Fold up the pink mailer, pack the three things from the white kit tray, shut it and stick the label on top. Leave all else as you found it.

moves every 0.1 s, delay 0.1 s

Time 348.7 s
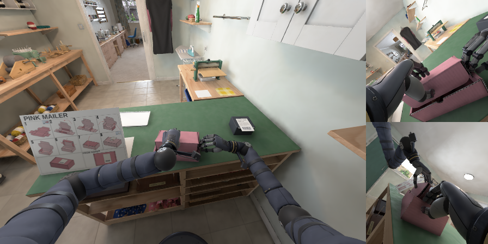C542 R526633347414550508450413505012t515533625i521560626m503560625r488560622l473563609e591622270 L493620348503590543495543410043t515482624i521425625m504423625r488426621l473424609e412605289 E497542

hold
L500507501503500500500e497501497
L499513497506500500500e494505492
L499516495505500500500
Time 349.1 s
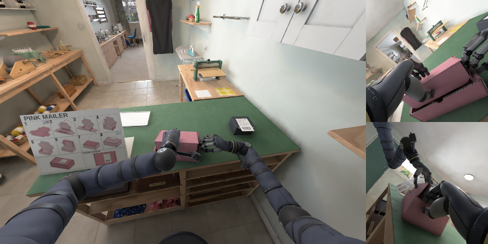C542 R526633347414550508450413505012t515533625i521560626m503560625r488560622l473563609e591622270 L493621347503589545495545411042t515481624i521425625m504423625r488426621l473424609e411606288 E497542

L499514496t500494500i500503500m500503500r500503500l500503500
L499510499495500500500
L500506501487500501500i500504500l500503500
Ri500499499 L500503502482500501500t500495500i500504500m500503500r500502500l500503500
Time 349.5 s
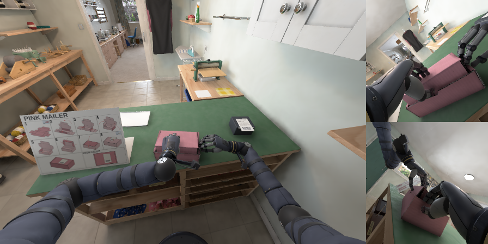C542 R526633347414550508450413505012t515533625i521560626m503560625r488560622l473563609e591622270 L492625345503589546494546411039t516479624i521425625m504424625r488428621l473426609e411607286 E497542

L500503501481500501500t500495499i500504499m500504499r500502500
L500504500482500501500t500495499r500503500l500503500e507492511
L500506499483500501500t500496499i500504500m500504500r500503500l500503500e507493510
L500508499483500501500t500496499r500496500l500496500e507495508
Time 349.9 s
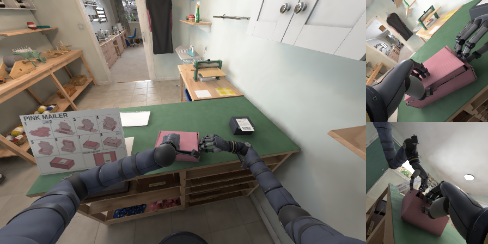C542 R526633347414550508450413505012t515533625i521560625m503560625r488560622l473563609e591622270 L492627343501598521494521402031t516474623i521429625m504427624r488431621l473429609e413605290 E497542

L500510499484500501500t499506501i500499501m500500501
Ri500500501 L501508500489500501500
Ri500501501 L500504501i499497500
hold
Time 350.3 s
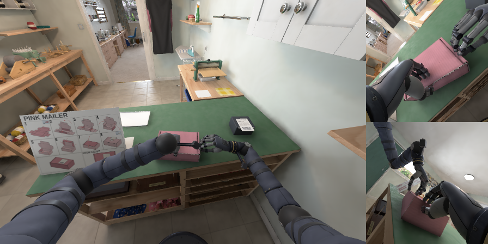C542 R526633347414550508450413504012t515533625i521560625m503560625r488560622l473563609e591622270 L492629342500600501494501400032t515476624i521429625m504428625r488427621l473425609e416603292 E497542

hold
R501501502 L499494502
R502492501 L499485502
R504487501498501498500 L500481503500501500500
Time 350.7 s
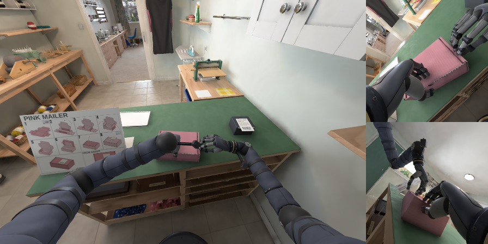C542 R526632347414550508450414505011t515533625i521560626m503558625r488560622l473563609e591622269 L492629341500600500494500400036t514478624i520427625m504428625r488427621l473425609e416603293 E497542

R505484500498502498500m501497498 L500484502500502500500i501501500
R506481498499504496500m500512506 L498486501501504500500
R505482498499507494500m500516507 L496487503501506500500l499500500
R506484498498509492500e523491487 L494490505500508500500
